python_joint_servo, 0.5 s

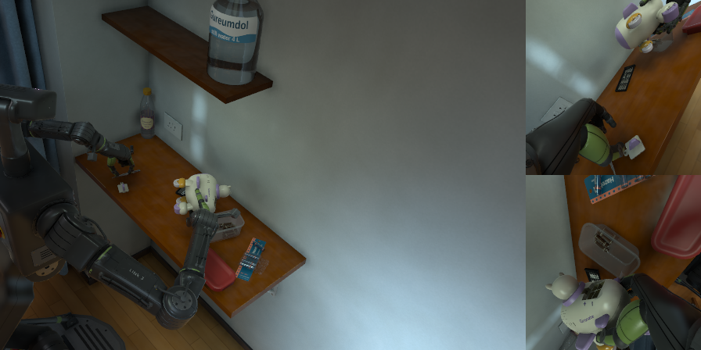R joints 43 60 -48 110 90 -46 147, 514 -150 146, 45 89 0, 10 -5 -99, 73, tips 16 3 125, 22 92 126, 5 90 125, -12 85 121, -28 104 102. L joints 43 60 -50 133 44 -69 38, 428 181 94, 12 0 -99, -90 43 -11, 17, tips 15 -25 124, 15 -69 125, 6 -44 74, -10 -40 66, -21 -39 59. Torso joints 399. Base. Camera -292 -1062 1271, 61 49 -62, 71 -70 14
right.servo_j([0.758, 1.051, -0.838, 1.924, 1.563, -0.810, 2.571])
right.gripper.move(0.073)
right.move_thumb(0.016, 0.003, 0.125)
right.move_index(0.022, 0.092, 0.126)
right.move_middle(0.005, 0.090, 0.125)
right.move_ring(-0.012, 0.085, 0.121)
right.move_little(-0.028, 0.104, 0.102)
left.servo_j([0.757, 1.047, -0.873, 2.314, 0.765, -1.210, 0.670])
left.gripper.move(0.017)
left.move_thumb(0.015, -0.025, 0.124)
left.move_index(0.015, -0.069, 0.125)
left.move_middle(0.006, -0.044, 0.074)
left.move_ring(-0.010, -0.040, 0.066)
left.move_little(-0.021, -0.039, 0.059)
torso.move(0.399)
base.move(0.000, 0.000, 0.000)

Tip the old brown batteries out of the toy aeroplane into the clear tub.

right.servo_j([0.688, 1.076, -0.848, 2.090, 0.840, -0.686, 2.688])
right.gripper.move(0.058)
right.move_thumb(0.019, 0.056, 0.112)
right.move_index(0.020, 0.055, 0.121)
right.move_middle(0.006, 0.070, 0.122)
right.move_little(-0.028, 0.105, 0.101)
left.gripper.move(0.016)
left.move_middle(0.006, -0.043, 0.074)
left.move_little(-0.021, -0.039, 0.060)
